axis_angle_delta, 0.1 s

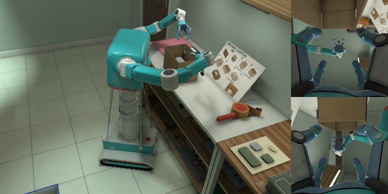R 475 -70 276, -22 84 -50, -78 17 61, 85, tips 0 -49 123, 49 0 123, 0 49 123, -49 0 123. L 387 281 279, 22 -84 -50, 59 52 -61, 86, tips 0 49 123, 49 0 123, 0 -50 123, -50 0 123. Base. Camera 313 -1585 1112, -9 78 -61, 99 13 2

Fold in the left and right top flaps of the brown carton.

right position: 0.0 0.0 0.0; gripper: 8.6; thumb: 0.0 0.0 0.0; index: 0.0 0.0 0.0; middle: 0.0 0.0 0.0; ring: 0.0 0.0 0.0
left position: 0.0 0.0 0.0; rotation: -0.67 0.25 0.70 0.1; gripper: 8.6; thumb: 0.0 0.0 0.0; index: -0.1 0.0 0.0; middle: 0.0 0.0 0.0; ring: 0.0 0.0 0.0
base: -0.5 -0.2 2.2
